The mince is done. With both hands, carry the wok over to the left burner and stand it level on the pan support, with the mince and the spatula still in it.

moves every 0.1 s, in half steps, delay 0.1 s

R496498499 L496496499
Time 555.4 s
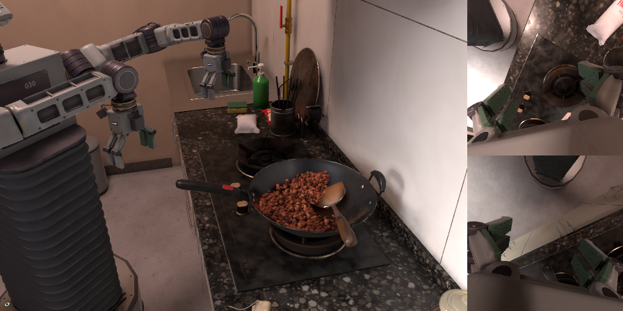C530 R424647510499600500555501584112e345600448 L482643614500600500554500584112e413610683

R497502499 L497502499
R497516499e503520503 L497516499e503514497
R497532499e503538503 L498532501e503532497
R496546499e503550503 L496544501e503546497
R498546501e503548503 L497544499e503544497
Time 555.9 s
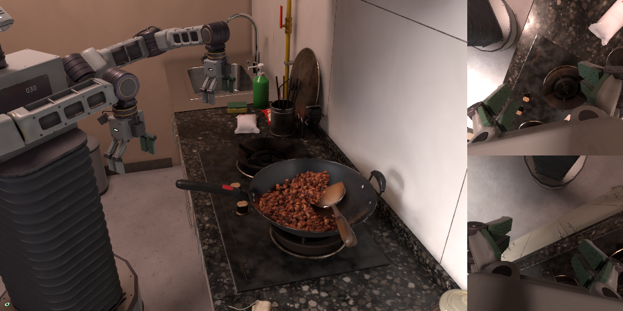C530 R423654510499600500555501584112e345607447 L482650614500600500554500584112e413617683

R498544501e503548503 L496544499e503542497
R497534499e503544503 L496532499e503538497
R496516499e503528503 L496514499e504520494
L497502499e505504496
hold
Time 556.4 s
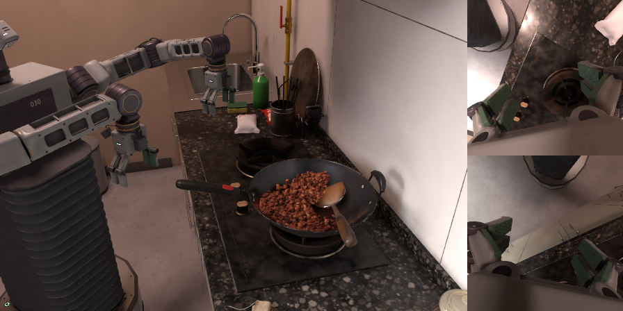C530 R424662510499600500555501583112e345615448 L482658613500600500554500584112e413625683

hold
hold
R499498498499502498463
R504496501500510494500
R510494505500520487500
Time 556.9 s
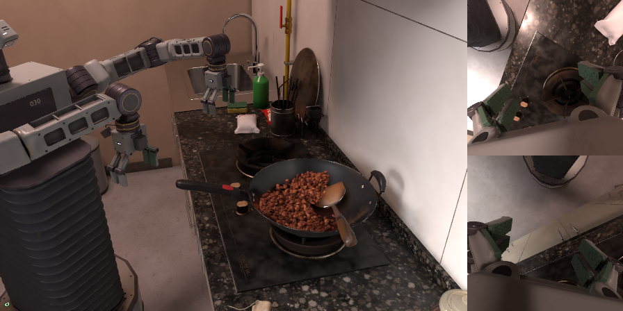C530 R424661510500600500556501583109e345615448 L482658613500600500554500584112e413625683

R518494511499534477500
R526492515498546467500
R533490517498554463500
R535488516500558460500
R535488516499558458500
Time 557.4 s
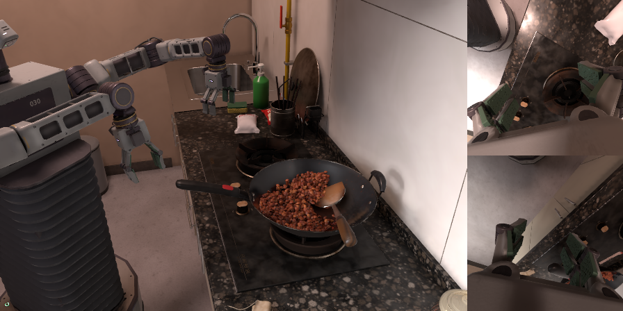C530 R432660513527596492584481551075e345611448 L482658613500600500554500584112e413625683

R537488516499560458500
R537490516499560458500
R534490514498560461500
R533490512498560461500
R535488512499560458500
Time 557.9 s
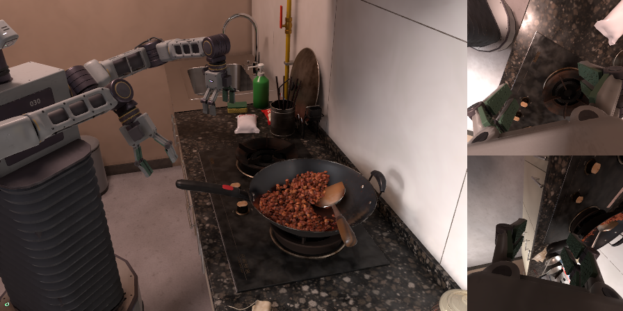C530 R441658517548583471587452508075e349608454 L482658613500600500554500584112e413625683

R535490512499560458500
R537492509497560459500
R536492507497558459500
R535494505497560459500
R534496502497560459500
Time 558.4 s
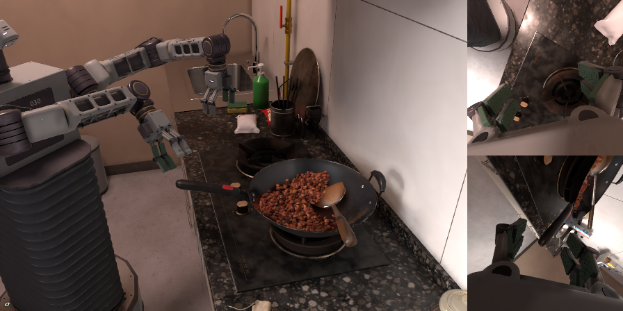C530 R452656520551562441556424469075e360606472 L482658613500600500554500584112e413625682

R533500498498558461500
R528502489498554463500
R519504481500548466500
R508506480500536475500
R501504485499522484500
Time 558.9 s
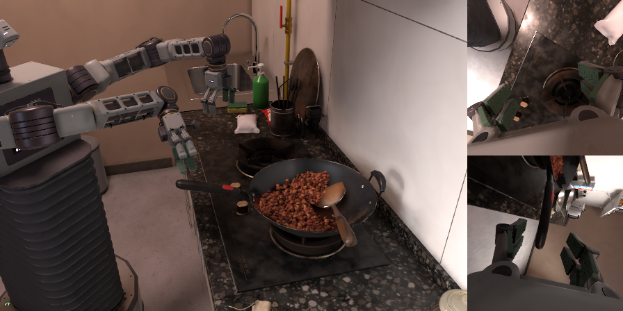C530 R460657517534547418508412453075e369613493 L482658614500600500554500584112e413625682

R498500492499510492500
hold
hold
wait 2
R496496499
R495494497
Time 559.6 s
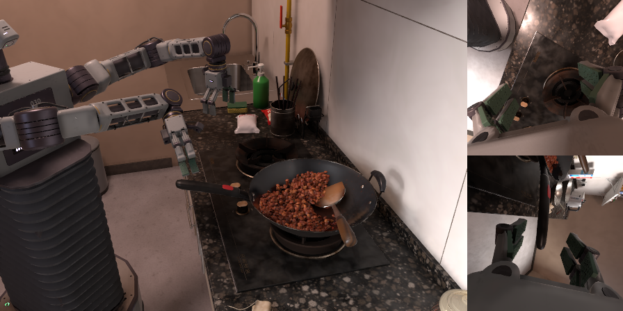C530 R461658516530545416501412453075e370615496 L482658613500600500554500584112e413625682

hold
hold
hold
R498504486
R500514473
R505522458
